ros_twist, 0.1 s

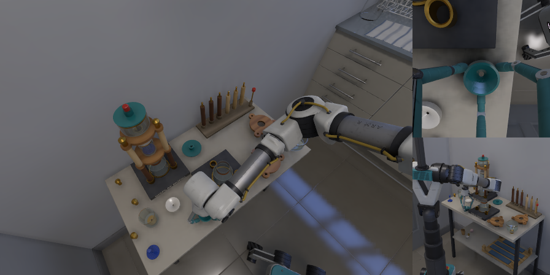R 503 -122 15, 0 0 -100, -50 87 0, 53, tips 0 -32 199, 29 17 199, -29 16 199. Base. Camera 395 33 835, 26 -50 -83, -92 -40 -4

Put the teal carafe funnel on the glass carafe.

twist: {linear: {x: -0.003, y: -0.001, z: 0.005}, angular: {x: 0.00, y: 0.00, z: 0.00}}
gripper: {position: 0.034}
thumb: {thumb_x: 0.000, thumb_y: 0.000, thumb_z: 0.000}
index: {index_x: 0.000, index_y: 0.000, index_z: 0.000}
middle: {middle_x: 0.000, middle_y: 0.000, middle_z: 0.000}
cmd_vel: {linear: {x: 0.000, y: 0.000}, angular: {z: 0.00}}
